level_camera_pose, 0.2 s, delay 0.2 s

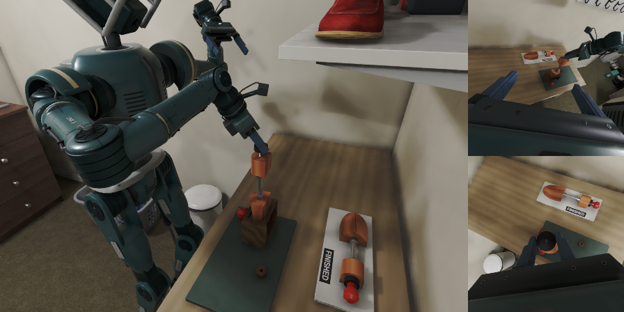R 63 355 653, 53 84 11, 22 -1 -98, 37. L -13 177 994, 47 56 -68, -78 -10 -62, 110. Base. Camera 686, -1 51 86, 100 3 0
R516589413553584511522499402037 L497544498547556432422490438110 B500500500

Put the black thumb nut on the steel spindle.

R516590413553584511522499402027
